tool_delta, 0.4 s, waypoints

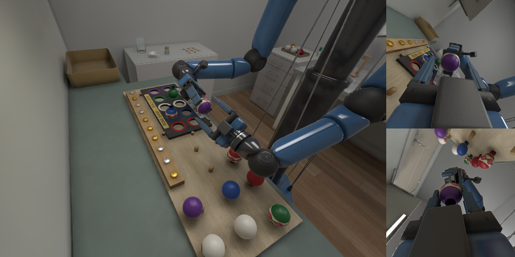R 53 327 489, 37 12 -92, 62 71 34, 53. L 70 328 457, -61 -14 78, 61 -71 35, 75. Base. Camera 511, 4 66 75, 100 -7 0

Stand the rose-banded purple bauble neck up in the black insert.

R531499374476546485494 L497505451539468506500 B500500500
